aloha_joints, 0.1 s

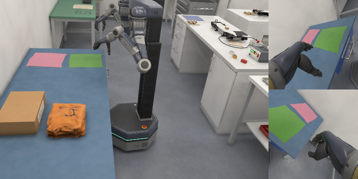R joints 107 25 -42 129 59 -115 -28, 271 -391 1002, 0 0 -100, 100 9 1, 31, tips 15 24 125, 21 69 125, 4 70 125, -13 71 122, -28 72 109. L joints 90 37 -96 144 50 -82 0, 310 113 999, 10 -11 -99, -72 67 -15, 96, tips 15 12 123, 21 -106 124, 4 -107 125, -13 -108 121, -28 -105 102. Torso joints 611. Base. Camera 529 1853 1727, -23 -82 -52, -97 23 7
[1.577, 0.650, -1.678, 2.518, 0.880, -1.431, 0.003, 1.00, 0.015, 0.012, 0.123, 0.021, -0.106, 0.124, 0.004, -0.107, 0.125, -0.013, -0.108, 0.121, -0.028, -0.105, 0.102, 1.860, 0.440, -0.730, 2.260, 1.038, -2.004, -0.485, 0.32, 0.015, 0.024, 0.125, 0.021, 0.069, 0.125, 0.004, 0.070, 0.125, -0.013, 0.071, 0.122, -0.028, 0.072, 0.109, 0.611, 0.000, 0.000, 0.000]

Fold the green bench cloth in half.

[1.579, 0.651, -1.677, 2.516, 0.883, -1.430, 0.000, 1.00, 0.015, 0.012, 0.123, 0.021, -0.106, 0.124, 0.004, -0.107, 0.125, -0.013, -0.107, 0.121, -0.028, -0.104, 0.102, 1.858, 0.441, -0.732, 2.261, 1.036, -2.004, -0.482, 0.32, 0.015, 0.025, 0.125, 0.021, 0.069, 0.125, 0.004, 0.070, 0.125, -0.013, 0.071, 0.122, -0.028, 0.072, 0.109, 0.611, -0.022, -0.037, -0.030]
